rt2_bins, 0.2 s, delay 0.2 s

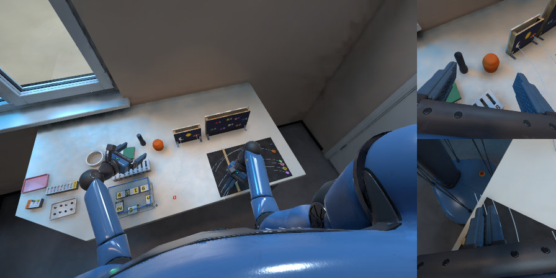R 339 -185 44, -34 53 -78, 81 59 5, 6. L 579 194 168, 69 -51 -51, -67 -72 -17, 94. Base. Head -16 57. Camera 98 -19 893, 52 -15 -84, -28 -96 0

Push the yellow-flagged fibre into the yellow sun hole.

0 128 128 123 128 128 128 233 128 128 128 128 128 128 0 128 128 128 128 128
